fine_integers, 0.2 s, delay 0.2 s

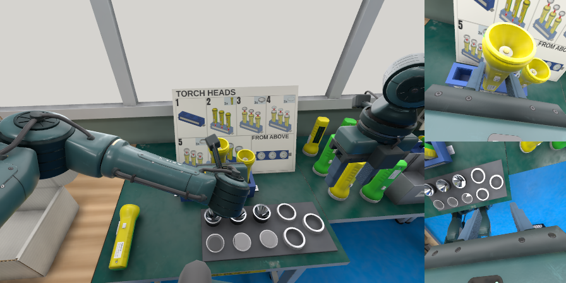R 356 -300 228, 0 0 -100, 1 -100 0, 58. L 489 -48 148, 84 0 -54, -1 -100 0, 40. Base. Head -4 40. Camera 114 -6 548, 76 -5 -64, -7 -100 0
35606,-29953,22833,31387,131,-28,5750,48883,-4764,14762,27571,-107,15039,3985,0,0,0,-697,6988

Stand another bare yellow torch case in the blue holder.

35603,-29934,22804,31388,133,-29,5750,49473,-4793,14558,27520,-100,15206,3023,-3,-6,0,-678,6990
